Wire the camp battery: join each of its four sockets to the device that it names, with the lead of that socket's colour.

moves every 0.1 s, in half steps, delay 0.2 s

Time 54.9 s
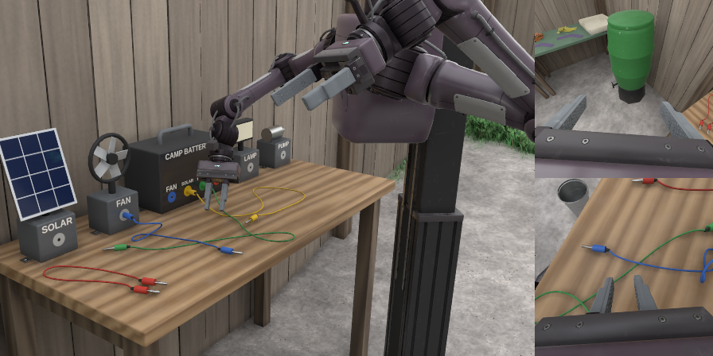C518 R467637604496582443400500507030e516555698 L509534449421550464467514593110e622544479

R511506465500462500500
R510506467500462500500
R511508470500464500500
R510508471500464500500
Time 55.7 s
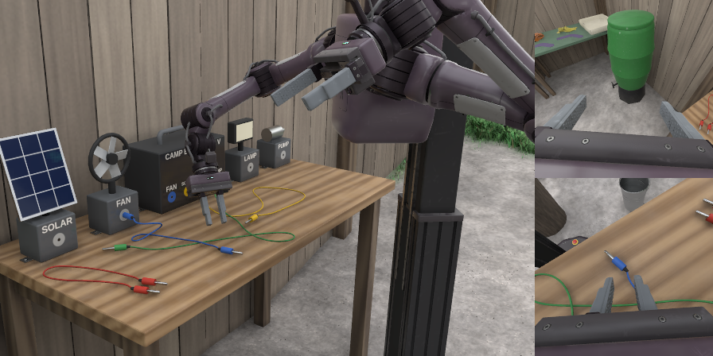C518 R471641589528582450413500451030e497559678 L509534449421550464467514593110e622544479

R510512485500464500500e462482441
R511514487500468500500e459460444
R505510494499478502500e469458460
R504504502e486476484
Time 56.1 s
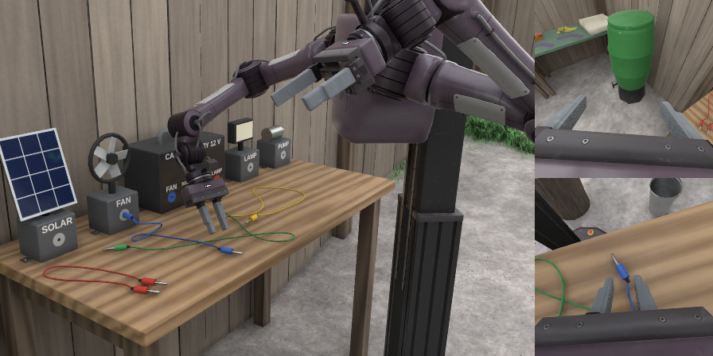C518 R473644585541582459429500430030e488555665 L509534449421550464467514593110e622544479

Re496494496
R503498504500500500500
R501498503
hold
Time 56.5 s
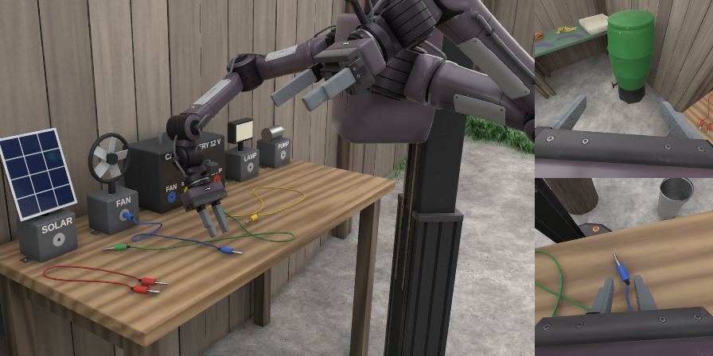C518 R473645585542582461432500427030e486551663 L509534449421550464467514593110e622544480

hold
R513512491498500499500
R525524481499498497500e495504479
R524532483499498497500e489498472
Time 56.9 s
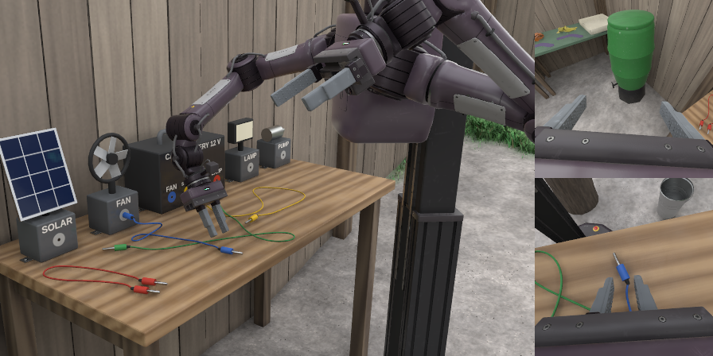C518 R474646584542582461432500427030e486552663 L509534449421550465467513593110e622544479

R514534489e492500476
R507530495e497502483
R504522500e497504487
R501512503
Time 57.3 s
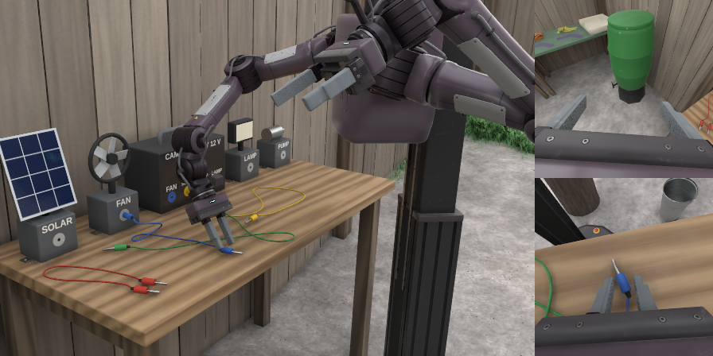C518 R477653581544581461433501426030e485552658 L509534449421550465467513593110e622544479

hold
R502498501
R502498501499500502470
hold
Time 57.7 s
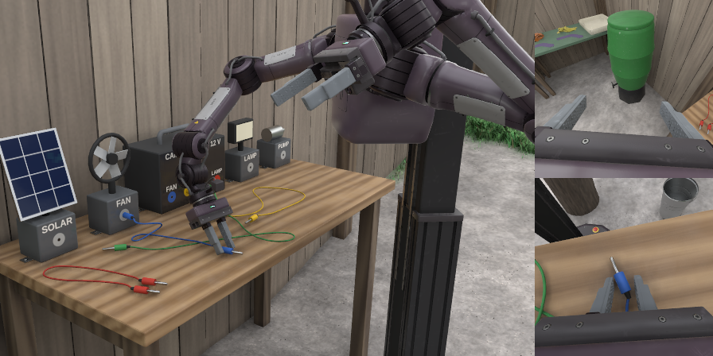C518 R477655581544581461433500426030e485553657 L509534449421550465467514593110e622544479

hold
hold
hold
hold
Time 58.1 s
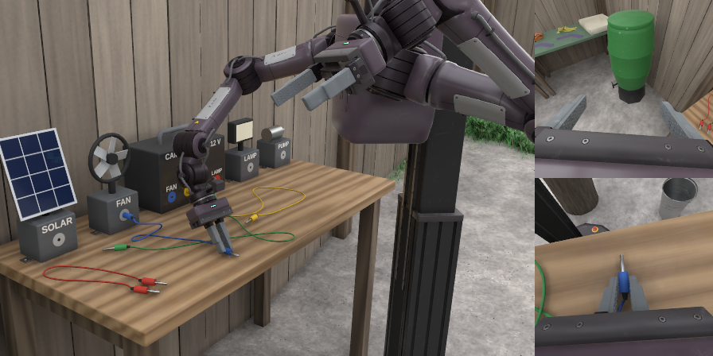C518 R477655581543581460433500426014e485553658 L509534449421550465467513593110e622544479

R503496504
R501478507
R499458511500502500500
R496460513500512500500
R495470515500524500500
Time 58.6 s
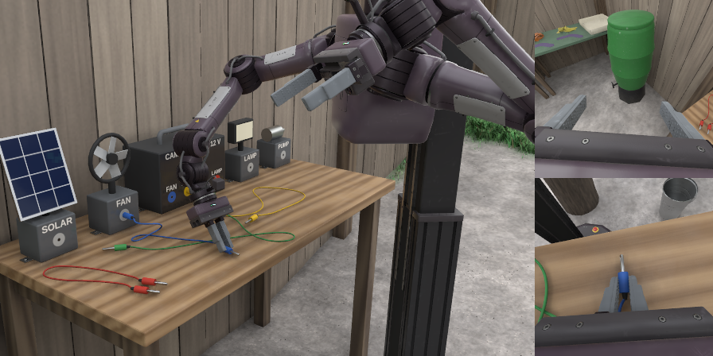C518 R477651582543581460432500426014e485550661 L508534449421550465467513593110e622544479

R494476517500532500500
R491480518500536500500
R488482519498536499500
R490484520500538500500
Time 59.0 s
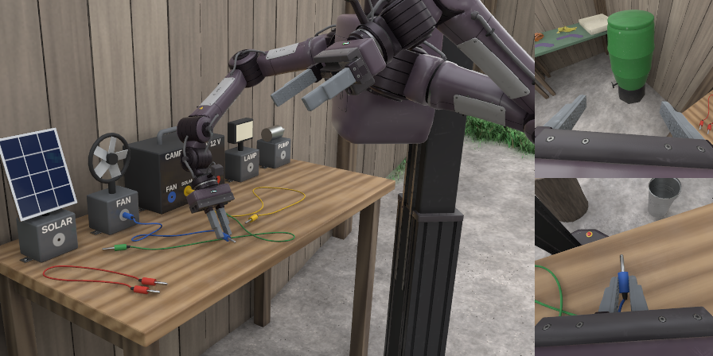C518 R476645585534581453419500441014e490549673 L509534449421550465467513593110e622544479

R490488520500538500500
R489488521500538500500
R489490521500538500500
R489492521499536502500
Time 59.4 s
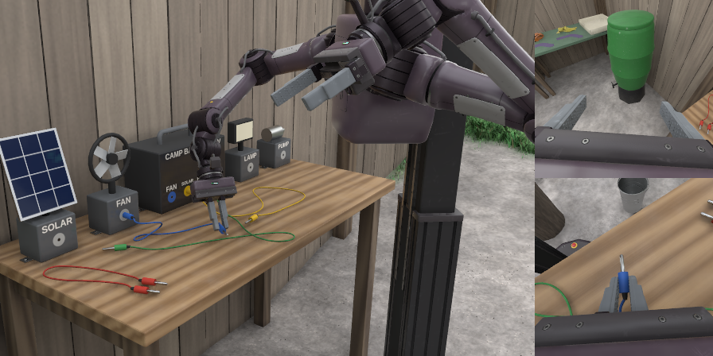C518 R473642589520581445406500466014e497550684 L509534449421550465467513593110e622544479

R489492521499536502500
R488492523500538500500
R488494523500538500500
R488494523500538500500
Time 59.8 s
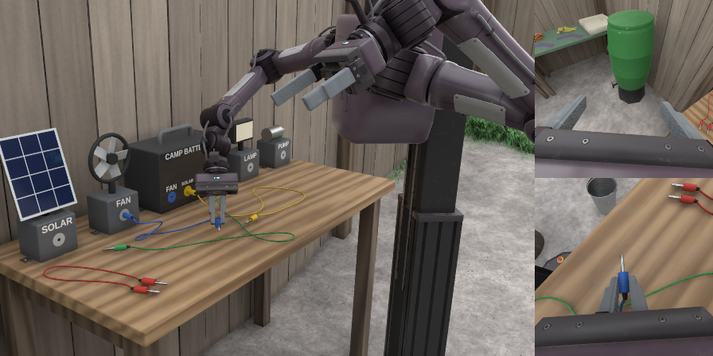C518 R470640594503582442400500495014e505550692 L509534449421550465467514593110e621544479

R488496523500538500500
R486496524500538500500
R488496525500536500500
R488496525502536501500
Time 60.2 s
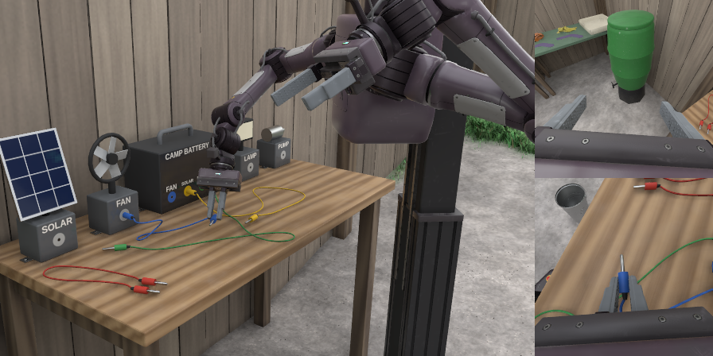C518 R467639599486582444403500524014e511550697 L509534449421550465467514593110e621544479

R489498526502538501500
R488496528500538500500
R489498526500536500500
R487498527500538500500
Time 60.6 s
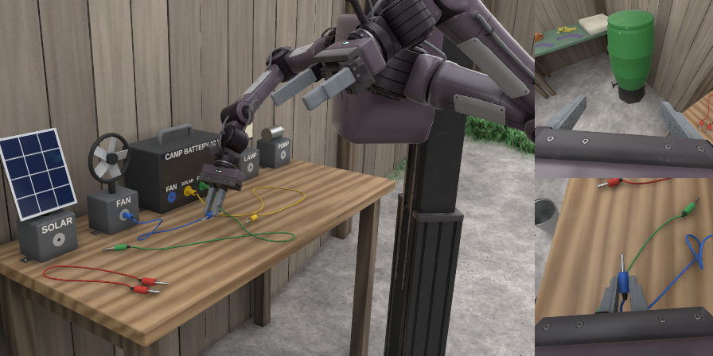C518 R464639604471582451414500551014e516549700 L509534449421550464467514593110e621544479

R487498527500538500500
R488500528500538500500
R490500529500538500500e502498501
R490500529502536501500
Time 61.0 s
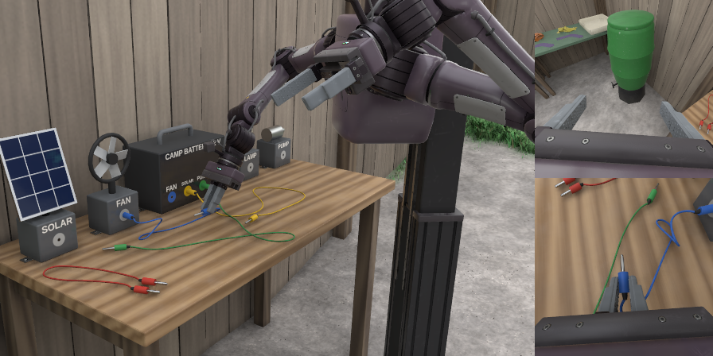C518 R461638610458582461432500573014e519550701 L509534449421550464467514593110e621544479

R488498528502536501500
R488500528500538500500
R489502530500538500500
R489502530500538500500
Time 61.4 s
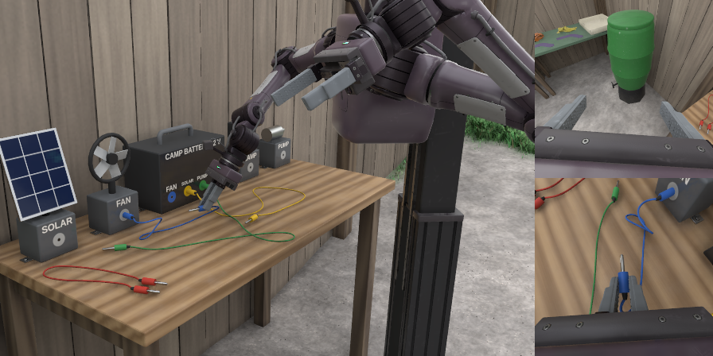C518 R458639616449582475456500590014e518550701 L509534449421550464467514593110e621544479

R488500530500538500500
R489502530500538500500
R489504530500536500500
R488502532500536500500
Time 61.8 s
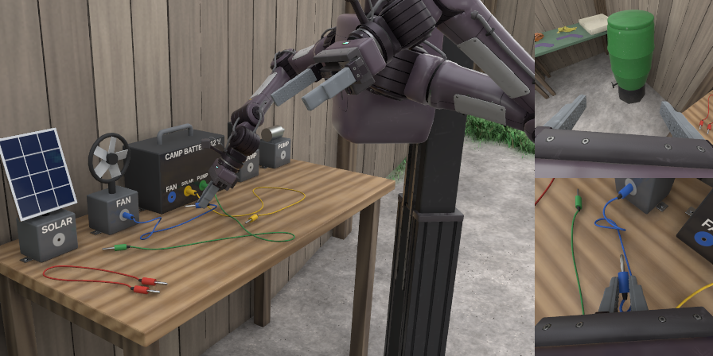C518 R456639623444583491484500599014e517553700 L509534449421550464467514593110e621544479

R488504532501538498500
R488504532501538498500
R487504531500538500500
R487506531500538500500
